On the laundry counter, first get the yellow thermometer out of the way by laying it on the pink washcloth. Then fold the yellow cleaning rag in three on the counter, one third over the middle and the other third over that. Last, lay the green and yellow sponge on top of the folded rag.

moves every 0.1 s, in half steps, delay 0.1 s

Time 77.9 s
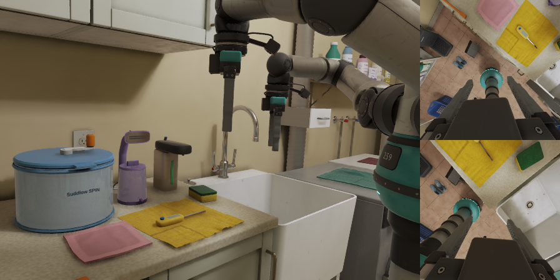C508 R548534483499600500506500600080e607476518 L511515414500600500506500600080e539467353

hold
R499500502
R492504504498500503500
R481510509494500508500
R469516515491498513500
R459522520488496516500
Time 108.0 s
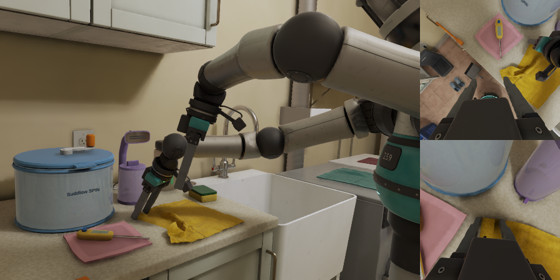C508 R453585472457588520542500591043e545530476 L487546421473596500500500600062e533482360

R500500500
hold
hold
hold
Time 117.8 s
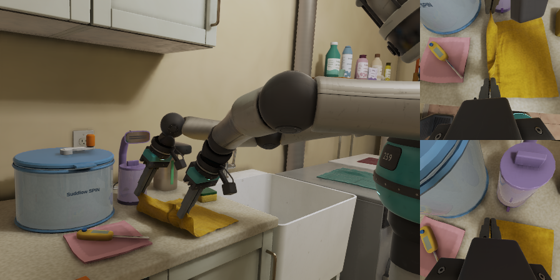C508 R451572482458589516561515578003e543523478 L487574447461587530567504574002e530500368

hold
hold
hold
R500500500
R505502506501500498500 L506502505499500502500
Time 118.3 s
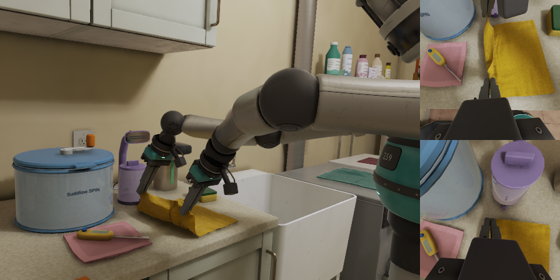C508 R452572484459590516565516575003e543523478 L488573448460586533570505571002e530499367

R514504515504502495500 L512504511
R524506525507504493500e510498520 L521506522496502502500
R531510532510506493500 L531508529496500502500
R535514537509506491500 L534514532496500505500
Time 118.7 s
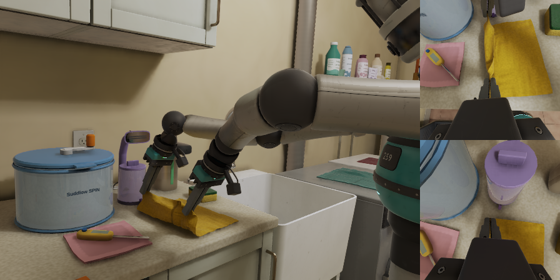C508 R454573486462591519566512574003e544523480 L490573450460586532570506571002e530499369

R534520535509506491500 L532518531495502506500
R527524527509506491500 L526522526493502507500
R519526521507504493500 L518524520491502509500
R509526509504502495500 L507524507490504510500
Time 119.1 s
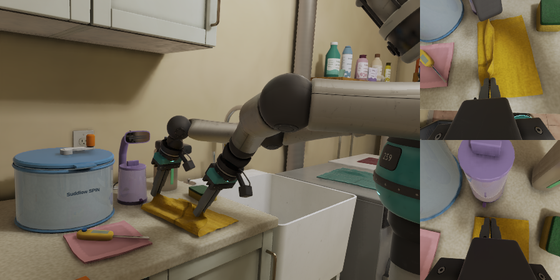C508 R461576494469591527570503572003e547524484 L497577457456585529570512570002e532500377

R498526499 L498522499490506510500
R493522493 L495518494491506509500
R495516494 L496516495493506507500
R498510496
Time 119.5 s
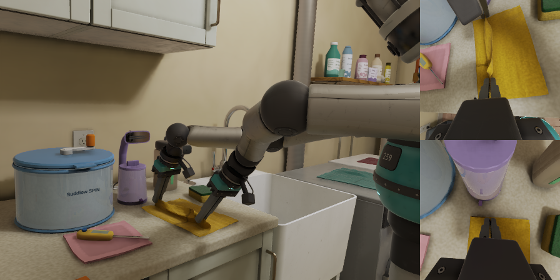C508 R462582494471591529570500571003e546526482 L497582457451584525571522567002e533502382

L498504499499500502500
R502508501
hold
hold
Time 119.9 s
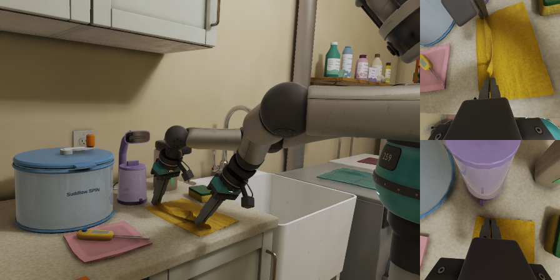C508 R461583494471591529570500571003e546526482 L497583457450583524572524565002e533503382

hold
hold
hold
R494494495499500502500 L495494496501500498500
R488486489498498503500 L490488490504498495500
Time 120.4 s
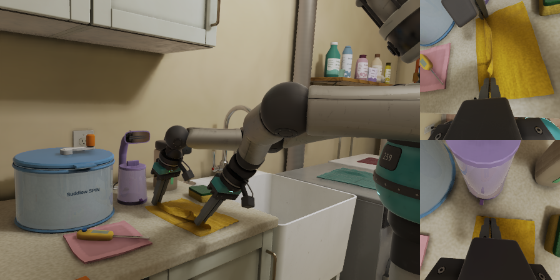C508 R461583493471591529570500571003e546526482 L497583457450583524572524565002e533503382

R480476480495496506500 L481478482507496493500
R473470473493494507500 L476472475510496490500
R469468468491494509500 L472472470511496488500
R467470464493494510500 L469474468510496490500
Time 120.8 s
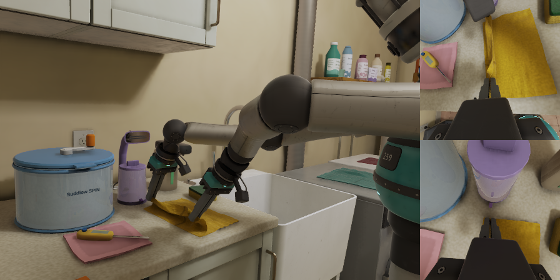C508 R457578489466591524568506573003e545524480 L493578452454585527571516569002e531501376

R466482465496492509500 L467484467509496491500
R464494464497492510500 L466492468507498493500
R471500472500494510500 L473498473505500494500
R481500482 L483500483504500495500
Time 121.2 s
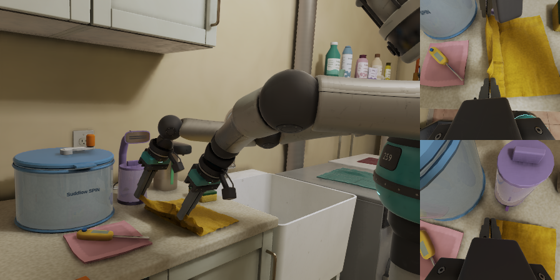C508 R449574481458589519563513576003e542522476 L486575446459585532570507571002e530500367

R498500499500500500500 L498502496
R510500510500502497500 L512502511499500502500
R524504525499506494500 L522502524496500505500
R531506532499508492500 L529504531494500505500
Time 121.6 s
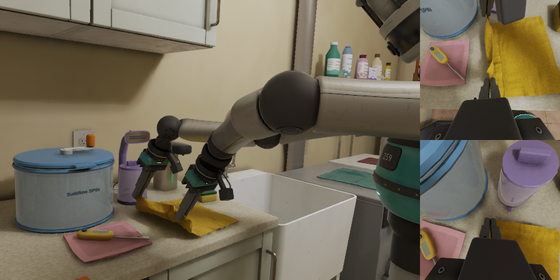C508 R450574482459589520564513576003e542522475 L486575446460586532570507571002e530500366

R531510532497506493500 L529510528493502507500
R526518526497504498500 L526516526493504507500
R524524525497504498500 L522520524493504507500
R522524524497504500500 L521522522493504510500
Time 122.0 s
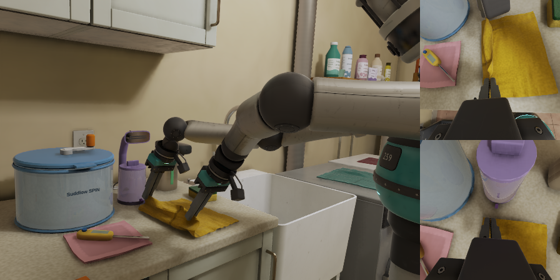C508 R456577488463591520567512573003e545525480 L492578452456585528571514569002e531500373

R524524522497504500500 L522522521493504510500
R524524522497504500500 L522522521491504509500
R517518517 L517518517493504507500
R512516514497502500500 L512512514
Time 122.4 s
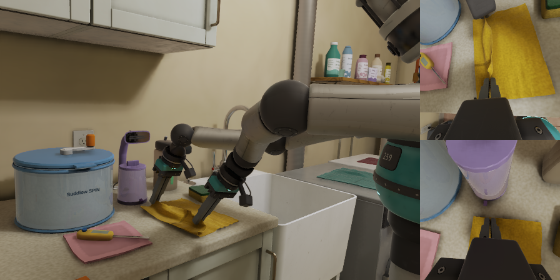C508 R461582493463591519569513571003e550528486 L496582456451584525572522566002e532502380

L507506507499500502500
L502502501499500502500
R500500500
hold
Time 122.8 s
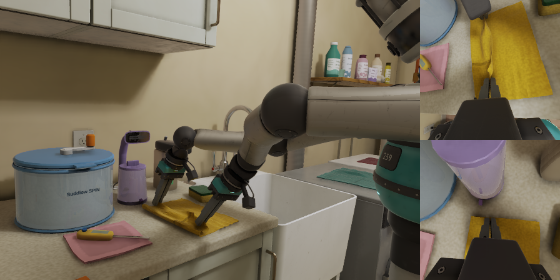C508 R462584494463591518570514570003e551530488 L498584457450583524572524565002e533503383

hold
hold
R500498500500500500513 L500500500500500500514
hold
L500498500
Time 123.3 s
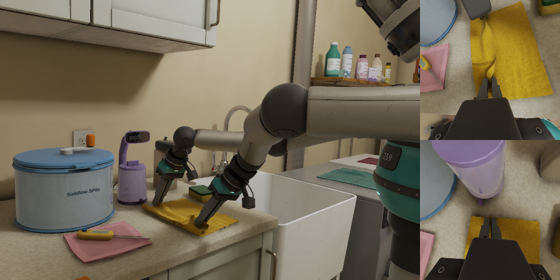C508 R462584494463591518570514570008e551530488 L497584457450583524572524565012e533503383

hold
hold
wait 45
R500498500500500500506 L500500500500500500506
L500498500
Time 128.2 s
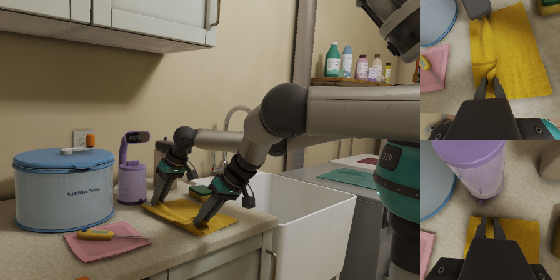C508 R462584494463591518570514570016e551530488 L497583457450583524572524565016e533503383

R500494500 L501494498
R503486500 L504486498
R508476496 L509476494
R516462492500502500500e509486521 L517460490
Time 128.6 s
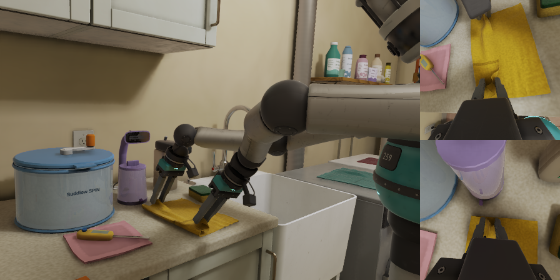C508 R462581494463591518570514570022e551529488 L498581457450583524572524565022e533502382

R529456487498506499507 L522448484500496497504
R548468481493516493500 L526440467499490492500
R568488475488526489513 L531434451498486486508
R575498468487530488500 L532430439499484484500
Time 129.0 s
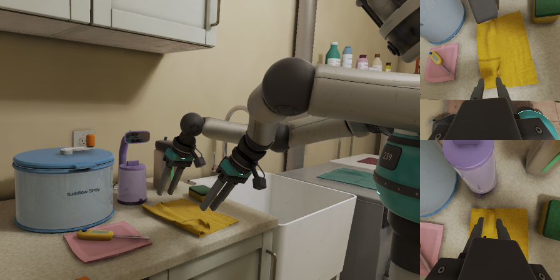C508 R470574490467593518576514564033e554528493 L503570452452585521569522568030e532494378

R577500469487532488506 L534428436498482482505
R577502469487532488500 L535428434498480482500
R577502469487532488507 L535428434498480482505
R577500469485532487500 L535428434498480482500
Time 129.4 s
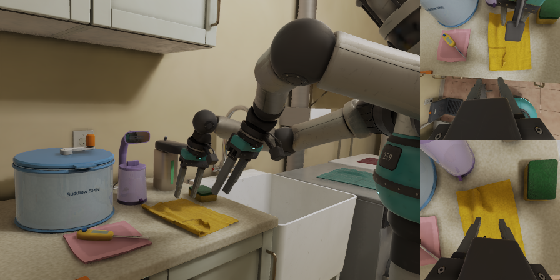C508 R487574484479597515589513543046e560531497 L511554438460591515562514577040e533482365

R575500468485530487506e524506518 L535428434497480480504
R575500468487530488500e524494525 L535428434497482480500
R577500469487532488506e525484530 L537428435498482482505
R578502467486532485500e527480532 L538428434498480482500e527462445
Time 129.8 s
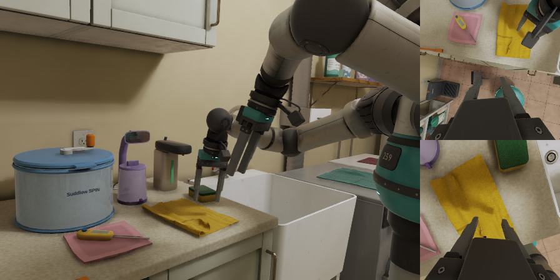C508 R503574477490599508598508521059e566532502 L518538424471595509552508585049e536474353

R571506470487528488500e527480527 L537428435498480482505
R551526477490522490500e524494518 L534426436497480480500
R531542485492514494500 L536428437496480482504
R513540492497506498500 L531436443497482483500
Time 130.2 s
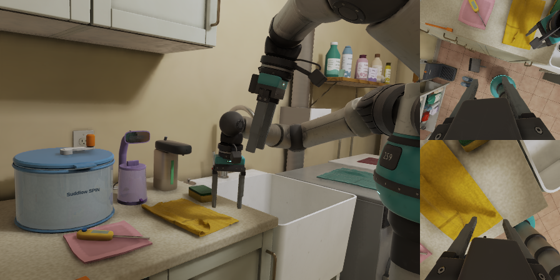C508 R516578471499600501600501502060e571529507 L526523410483598505540503592059e542466341

R506528499500502500503 L527446453498486486500
R500514500 L519462467500490490500
R499506502 L510476480499494494500
L504490491
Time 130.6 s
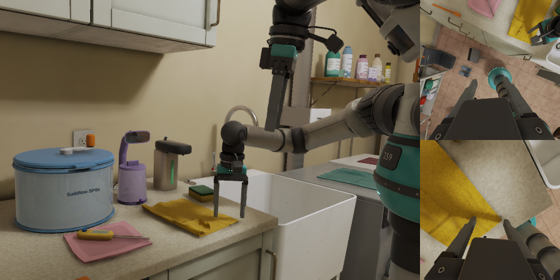C508 R517583471499600500600501500063e573531507 L531512401491600503532500595059e547463333

hold
hold
R500500500500500500477
R500502503
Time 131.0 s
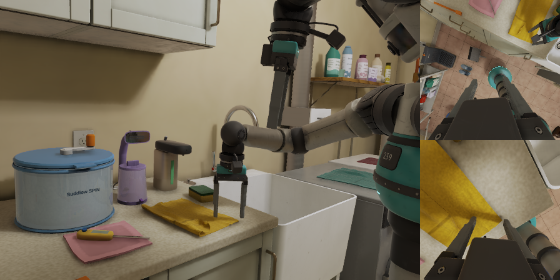C508 R517583471499600500600501500063e573531507 L532512400491600502531501595059e548463333

R501506506498498499500
R501510506
R502514504
R502514501
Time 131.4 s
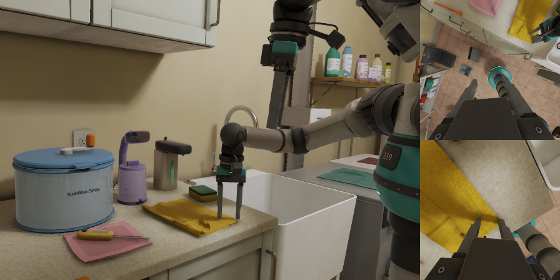C508 R517584472500600500600500501040e574531508 L532512400491600502531501595059e547463333

R500512500
R500510500
R500510500
hold
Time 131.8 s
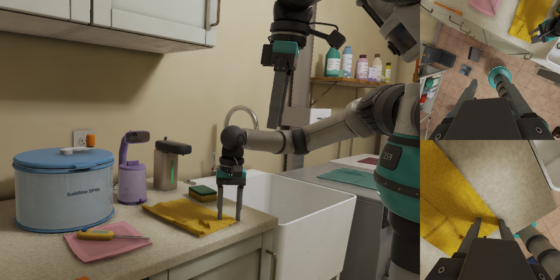C508 R517586472499600500600501501040e574532508 L532512400491600502531501595059e547463333

hold
R503510500
R503508500501500498492
R500508500
R496508499500500497490
R493508500498500499495
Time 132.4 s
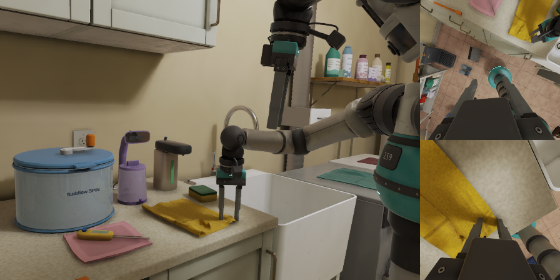C508 R517586472500600500600500501032e574532507 L532512400491600502531501595059e547463333

R493508500
R493510500500500500495
R493508500500500500490
R493508500
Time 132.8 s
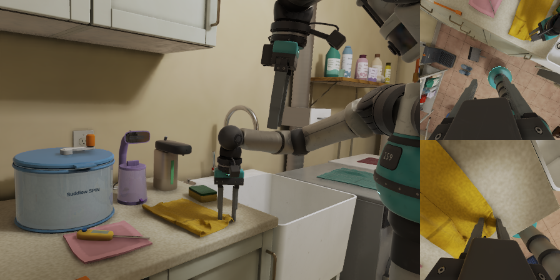C508 R516586472500600500600500501027e573532507 L532512400491600502531501595059e547463333

R496508499501500498491
R494508498
R493508500500500500497
R493510500
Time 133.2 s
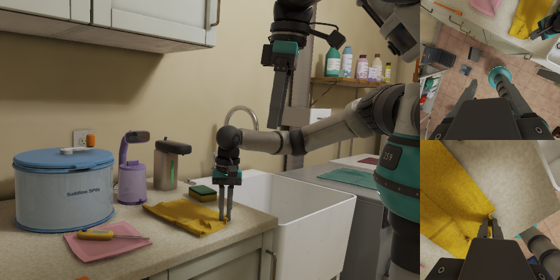C508 R514586472500600500600500501009e572533506 L532512400491600502531501595059e547463333

R494508501500500500495
R493508500
hold
hold
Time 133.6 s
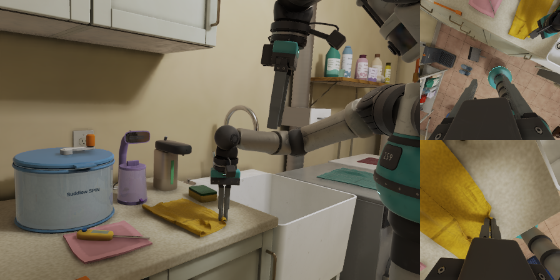C508 R513586472499600500600501501002e571533505 L532512400491600502531501595059e547463333

hold
R500510500
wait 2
R497500500500500490500
R493490500500500480500
R484476498500500473500e443484466
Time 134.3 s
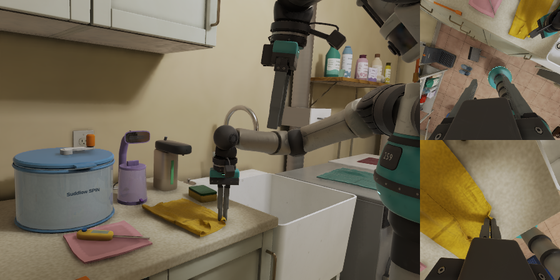C508 R513586472502600500600498501002e570533505 L532512400491600502531501595059e547463333

R474466496501498468500e428468456
R463466490502490474500e425456451
R452474485502480484500e435454450
R452482488501472496500e449460458 L500500500
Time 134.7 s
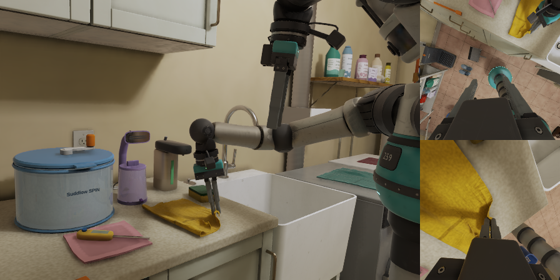C508 R507580471522597500597478504002e556527496 L532512400491600502531501595059e548463333

R455486490499466502500e466472465
R460488491499464504500
R461490489499462504500
R462492488499462504500
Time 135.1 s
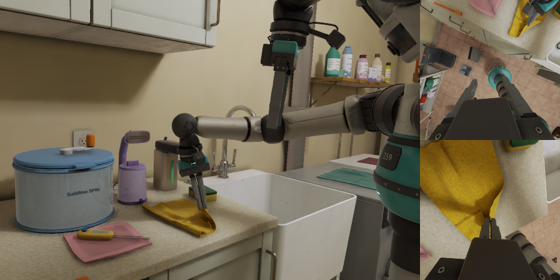C508 R498577468523597506594477526002e547520487 L532512400491600502531501595059e548463333

R465494487499464502500
R471494486500464500500
R477496484500462500500
R481498482503462500500
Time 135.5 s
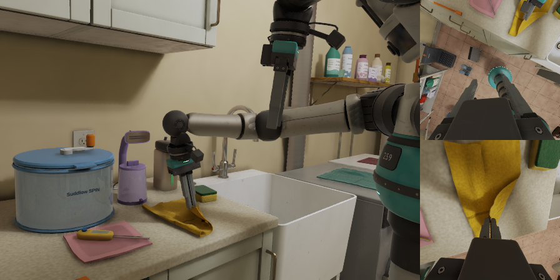C508 R490575465519598511583478551002e543518480 L532512400491600502531501595059e548463333

R485500479504464498500
R486500478502464497500
R485500479501462498500
R485500479502462497500
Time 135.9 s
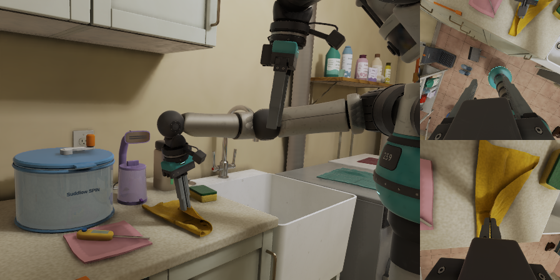C508 R487575461517597518566476571002e540517474 L532512400491600502531501595059e547463333

R488500476502464497500
R490500476505464496500
R492500477507464497500
R492500480504470498500
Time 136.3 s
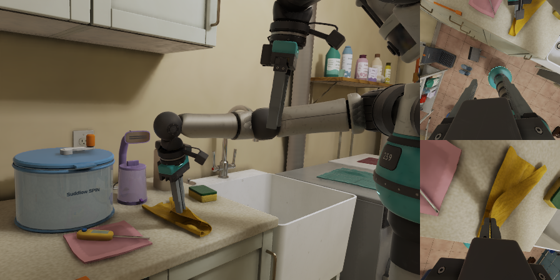C508 R484575456513596524544473586002e538516469 L532512400491600502531501595059e547463333

R494500484504478498500
R497502490
R500500497500496500500
hold
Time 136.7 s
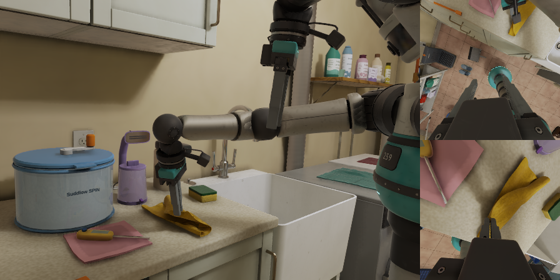C508 R483575453510595529529469591002e537516466 L532512400491600502531501595059e547463333

hold
hold
hold
R508500503500502500500
R517500507497506500500
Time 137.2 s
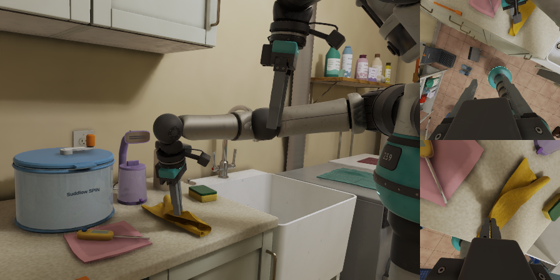C508 R483575453509595529528470591002e538516466 L532512400491600502531501595059e547463333

R531498512494510501500e513500547
R543496519492514501500
R550494523490516503500
R551496525489518505500
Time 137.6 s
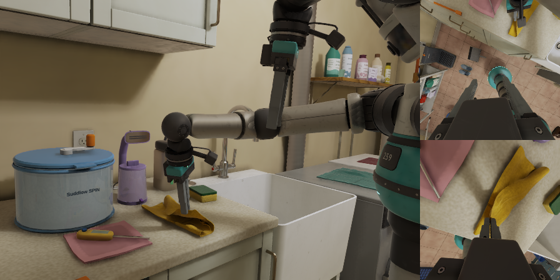C508 R489574455510596525535473590002e541516476 L532512400491600502531501595059e547463333

R550500526492518504500
R549504528490516503500
R546504528490516503500
R542504528492514504500
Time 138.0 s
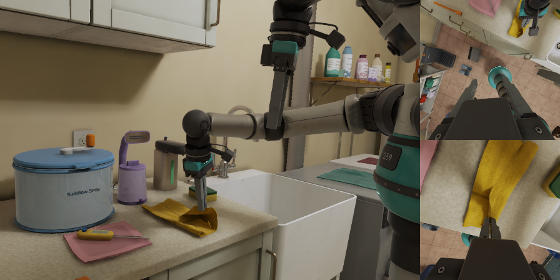C508 R500574461509598517547481586002e549519490 L532512400492600502531500595059e547463333

R530504519493510503500
R521504512496508502500
hold
R503500502
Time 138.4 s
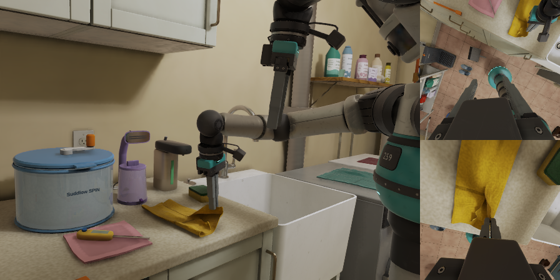C508 R507575465508599511554486583002e556520498 L532512400492600502531501595059e547463333

hold
hold
R497500498504494498500
R492500494508486496500
R489502492512478494500
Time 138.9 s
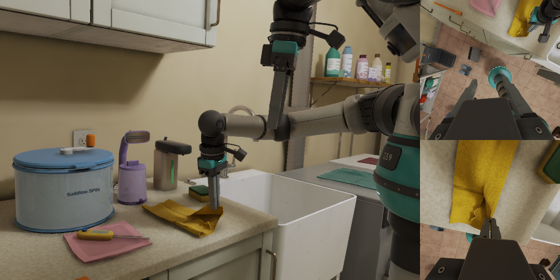C508 R507575466508599512553485583002e556520498 L532512400491600502531501595059e547463333

R485502489515474493500e471484472
R485502489517472493500e469474471
R485500489518470496500e469476468
R485504489518470496500e473478468
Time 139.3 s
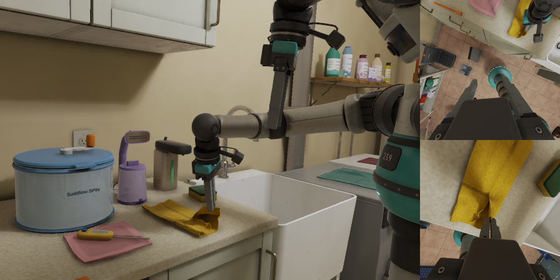C508 R504575463510596525537474589002e550517492 L532512400491600502531501595059e548463333

R485506489518470496500e476486468
R485508489518470496500e477492466
R487510488520470497500e477492464
R485512487521472498500e478488462
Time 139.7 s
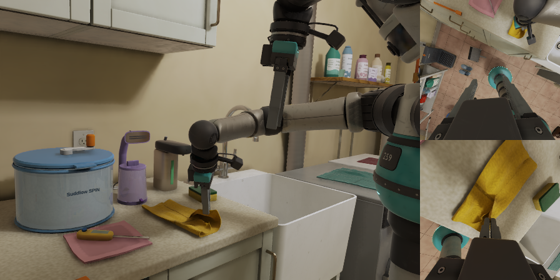C508 R501577461506592539516460590002e545514485 L532512400491600502531501595059e547463333

R484514488520472500500e481494464
R487516488520472500500
R487514488520472500500
R488512489517476500500
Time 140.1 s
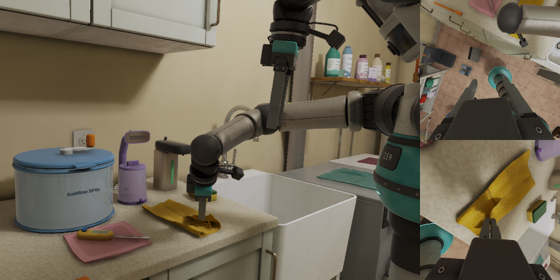C508 R498580459497585553497447585002e541513478 L532512400491600502531501595059e547463333

R491508491513482499500
hold
hold
R500500500500500500500
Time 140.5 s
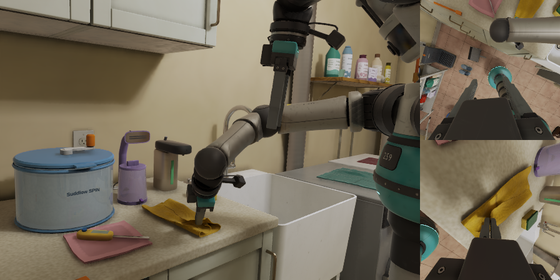C508 R496581457490579560486439578002e539514473 L532512400491600502531501595059e547463333

hold
R500500500500500500516
hold
hold
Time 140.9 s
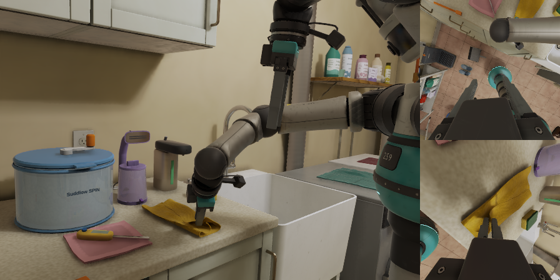C508 R496581457490579560486439578012e539514473 L532512400491600502531501595059e547463333

hold
R500498500500500500506
hold
R500494500
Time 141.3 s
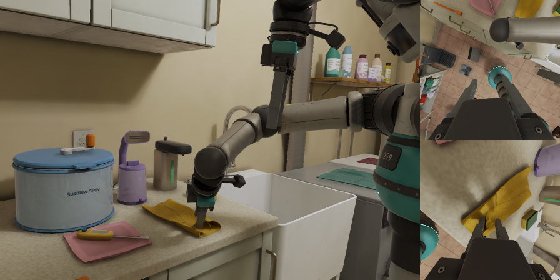C508 R496581457490579560486439578024e539514474 L532512400491600502531501595059e547463333

R501486496
R501478488e495478494
R501466481499502502500e491460489
R499456484496506505504e494458495
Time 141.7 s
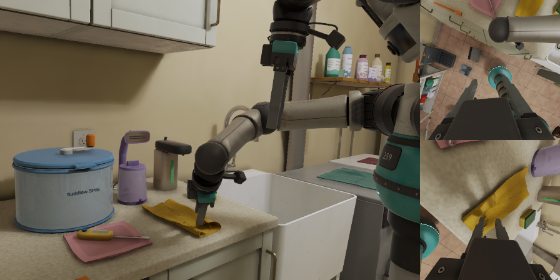C508 R496578455490579560486439578024e539512473 L532512400491600502531501595059e547463333

R491468509490516510500e504470518
R481488536483524513503
R477498550481528516500
R477502550481528516503
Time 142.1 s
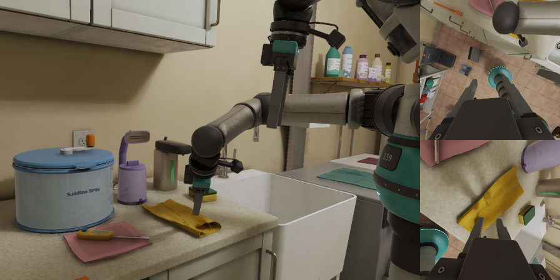C508 R494572459491584554501446584030e539506476 L532512400491600502531501595059e548463333

R476500547481528516500
R478500548481528516503
R478500548483526517500
R475500548483526517503
